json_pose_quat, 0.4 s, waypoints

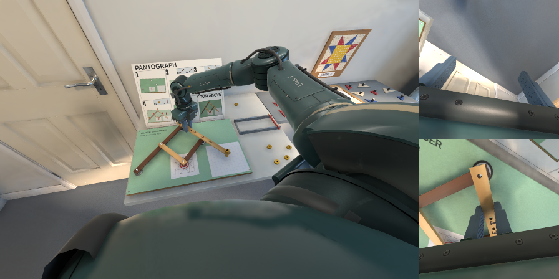R 557 -239 57, 0 0 -100, 28 -96 0, 19. L 415 379 330, 0 0 -100, 0 100 0, 110. Base. Head -35 49. Camera 94 -44 534, 54 -37 -75, -57 -82 0
{"right": {"position": [0.557, -0.239, 0.057], "rotation": [0.000, 0.990, 0.143, 0.001], "gripper": 0.019}, "left": {"position": [0.415, 0.379, 0.330], "rotation": [0.002, -0.001, 1.000, 0.001], "gripper": 0.110}, "base": [0.000, 0.000, 0.000], "head": [-0.604, 0.851]}

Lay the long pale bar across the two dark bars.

{"right": {"position": [0.556, -0.240, 0.053], "rotation": [-0.003, 0.990, 0.138, -0.002], "gripper": 0.000}, "left": {"position": [0.415, 0.379, 0.329]}}
